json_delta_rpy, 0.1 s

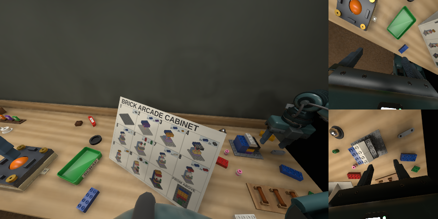R 342 -498 968, 1 0 -100, -45 -89 0, 57. L 321 399 1102, 1 -1 -100, 0 -100 1, 110. Base. Camera 116 -12 1355, 80 -11 -59, -14 -99 0

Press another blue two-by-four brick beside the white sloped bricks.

{"right": {"position": {"x": -13.4, "y": -13.7, "z": -6.2}, "rotation": {"roll": -0.3, "pitch": 0.4, "yaw": -3.4}, "grip": 0.71}}
